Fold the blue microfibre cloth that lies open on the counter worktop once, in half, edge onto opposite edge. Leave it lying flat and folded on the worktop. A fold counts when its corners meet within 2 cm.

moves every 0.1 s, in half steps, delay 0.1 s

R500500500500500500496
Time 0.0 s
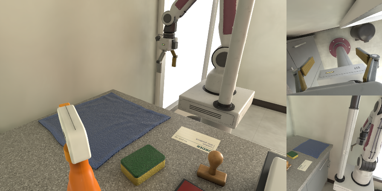C525 R536581511500600500564500577144

R498498493500502500500
R495494482500504500486
R487486459500508500500
R479478432500514500474
R472470407499518502500
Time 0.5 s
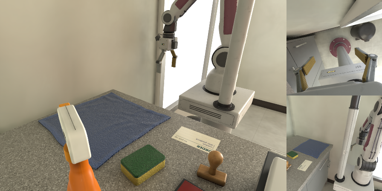C525 R535580508500600500566500576131

R469464388498522501488
R467462379498524501500
R471462374498524501488
R476462371498524501500
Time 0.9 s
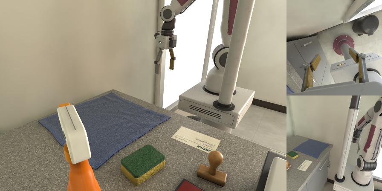C525 R529574488500600501575500566102

R481464368498524501488
R485466367496524501500
R489470366496524501487
R494476365495524503500
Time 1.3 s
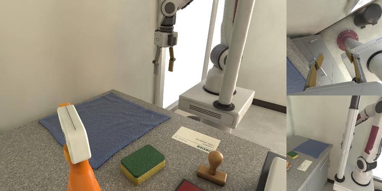C525 R526569469499600501583500556083

R499480363495524505488
R501486363495526505500
R503490362495526503487
R503500364496526501500
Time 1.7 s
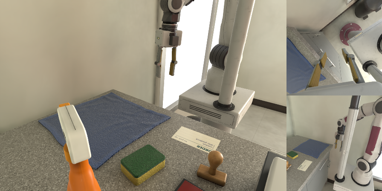C525 R526565443496600500591503542055

R503508364496524501491
R500522365496524499500
R498532366497524497500
R495542376499524498500
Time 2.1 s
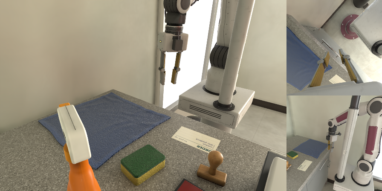C525 R526566423496600500595504530038

R492546388498522499500
R491548404498520501500
R490546418496518501500
R492542431498516501500
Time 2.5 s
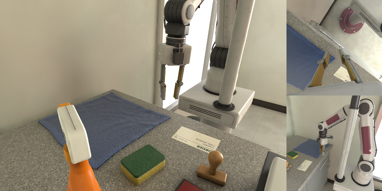C525 R525573404497600501599503517038

R491538442498512499500
R495528457498508499500
R496518476
R498506491498502501500
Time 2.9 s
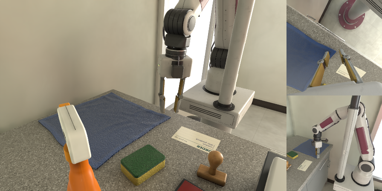C525 R524579393497600501600503509038

hold
hold
hold
R502502501
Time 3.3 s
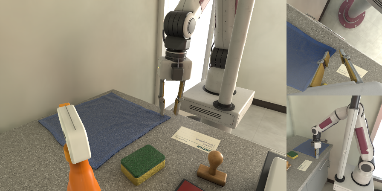C525 R524580392496600500600504508038

R501506502
R503508503
R503510503
R505510504
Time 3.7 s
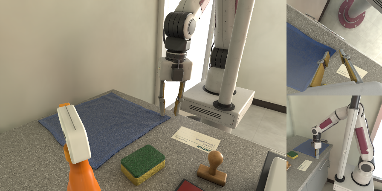C525 R524581392496600500600504508038

R505512504500502500500
R503512503
R501514502
R499514502
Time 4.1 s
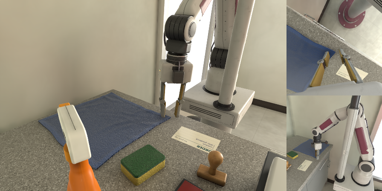C525 R525583393496600500600504507038

R500514500
R500514500
R500514500
R500500500
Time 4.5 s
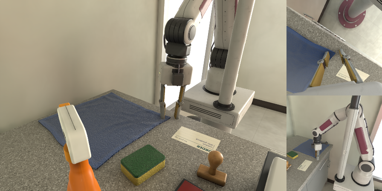C525 R525585393496600499600504507038

hold
hold
hold
hold
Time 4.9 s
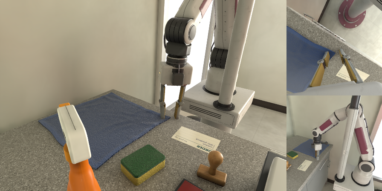C525 R525585393496600500600504507038

hold
R498502499
R494502500500500500490
R490502499
R488502499500500500481
R488502499
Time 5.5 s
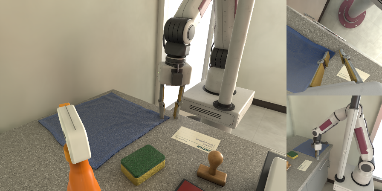C525 R524585393496600500600504507038

R488502499501500498472
R489502501
R490502499500500500495
R492500500500500500495
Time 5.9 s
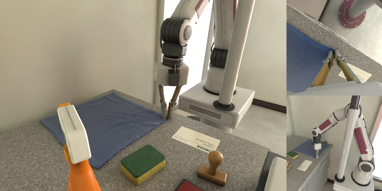C525 R522585393497600500600503507005

R492500500
hold
R496498499
R496488499
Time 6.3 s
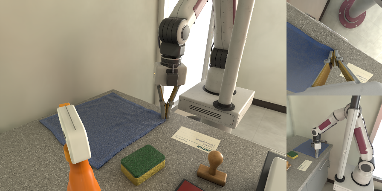C525 R521585393497600500600503507002

R496476499
R496476501
hold
hold
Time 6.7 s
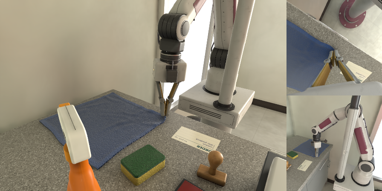C525 R520582393497600500600503507002

hold
R495486495
R488468490499500502500
R479444486495500505500
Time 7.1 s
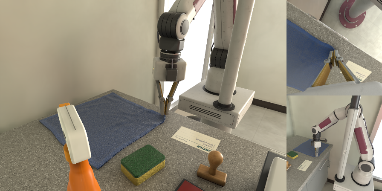C525 R519580392497600500600503507002

R472428482492500508500
R464416480488500513500
R458412478485500517500
R452412478484500519500
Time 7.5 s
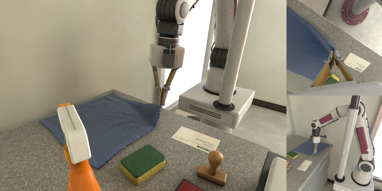C525 R514566389490599494599510507002

R448414477483500518500
R443418474484500519500
R438424468485500517500
R431438458487500515500
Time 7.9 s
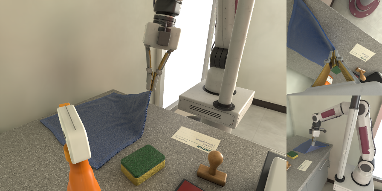C525 R506554385481597485598520506002

R426452452488500513500
R427476442490500512500
R430494437
R440516433496500505500
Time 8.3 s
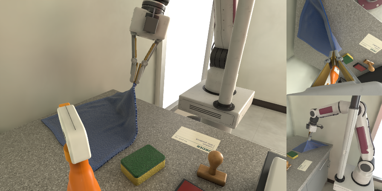C525 R494546377474594479596527504002

R451528439497500503500
R470524458
R485514479
hold
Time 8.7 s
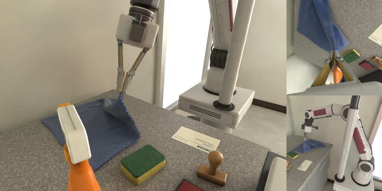C525 R486550367473594478596528504002

hold
hold
hold
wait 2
R494506486501490502500
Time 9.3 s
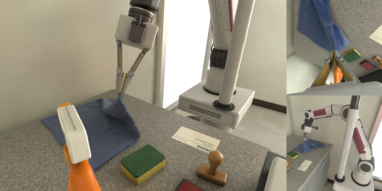C525 R486550367473594478596529504002

R487514472505478505500
R479524455508466508500
R478530446510460509500
R478534438509458511500
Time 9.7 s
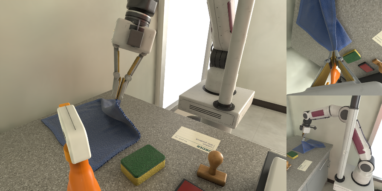C525 R483553361473594477593532520002

R481534434509456511500
R485536436509454511500
R486540438509454511500
R485544442509454511500
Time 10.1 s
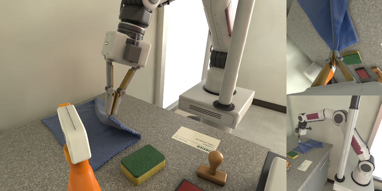C525 R480559350474593476582535546002

R484550446507456510500
R482554451509456511500
R483560458509456511500
R482562466509456511500
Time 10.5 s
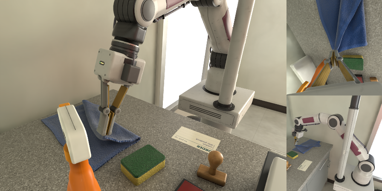C525 R478567342475593475567536565002

R485562473507458510500
R487554478506464508500
R492544485506470508500
R494528490
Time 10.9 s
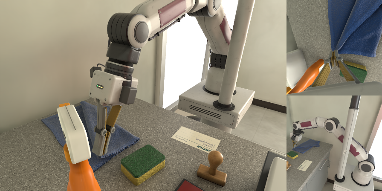C525 R475578337476593473546535581002

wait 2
R500500500
hold
R500500500500500500514
hold
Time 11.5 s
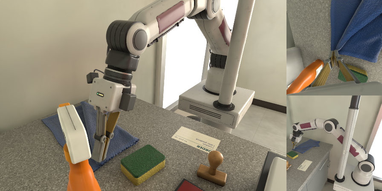C525 R475580337475593473543535583002

R501496498
R501484498
R501468504500500500522
R498448529502500501500
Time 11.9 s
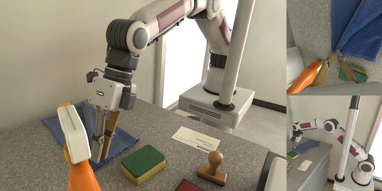C525 R475578336475593473543535583030

R498436560503502503508
R495438592508502502500
R495446615512504501500
R493460629515504500500
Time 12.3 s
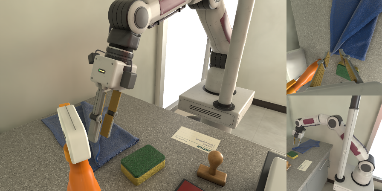C525 R474568347474593475543534584038

R494468635515504500500
R493482637517504499500
R492492639518504497500
R493508637520506495500
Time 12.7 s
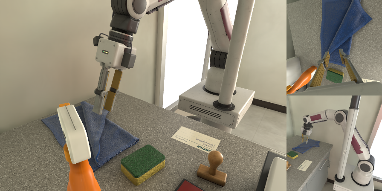C525 R473563370473595484545527585038

R493520637520506495500
R493538629522506496500
R493550623522504494500
R494558604521504491500
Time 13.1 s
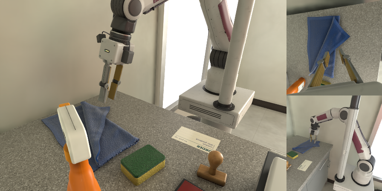C525 R472567393475597495548516586038

R494558588520504489500
R496552567517504492500
R496544553512502495500
R497528532
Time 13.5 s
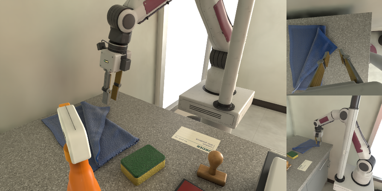C525 R471577407481598506550504586038

hold
hold
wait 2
R500502500
R496504499502500501500
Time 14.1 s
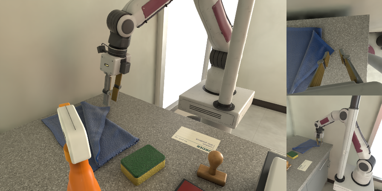C525 R470579410481598508550503586038

R494508500
R492508500
R493510502500502500500
R491510502
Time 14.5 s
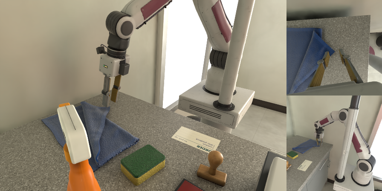C525 R469581410481598509551502586038

R491510502
R491510502
R494510500
R496512501
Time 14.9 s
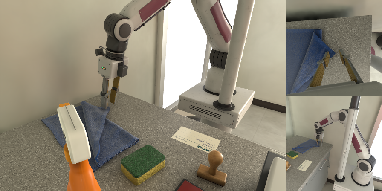C525 R468583411481598509551502586038

R498512499
R500514500
R500514500
R500514500
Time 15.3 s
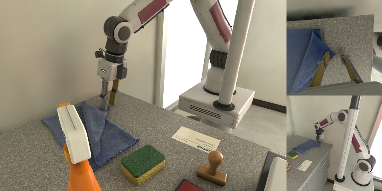C525 R467584411481598509551502586038

R500500500
hold
hold
hold
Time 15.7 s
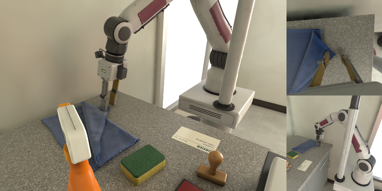C525 R467584411481598508551503586038

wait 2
R499502498502500501500
R497502495502500501491
R496502491
R494502490500500500481
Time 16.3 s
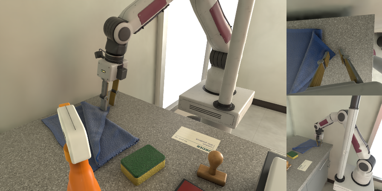C525 R467584410481598509551502586038

R493502490
R494502492500500500477
R494502492
R494502492500500500495
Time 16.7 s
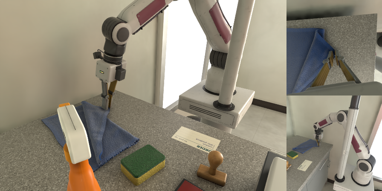C525 R466585408481598509551502586009

R494502492
R496500493
hold
R499498498
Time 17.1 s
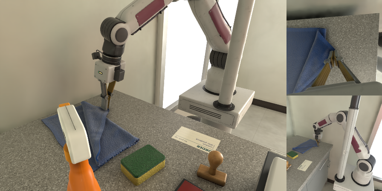C525 R465585407481598509551502586002

R497488497
R495476496
R497476497
hold
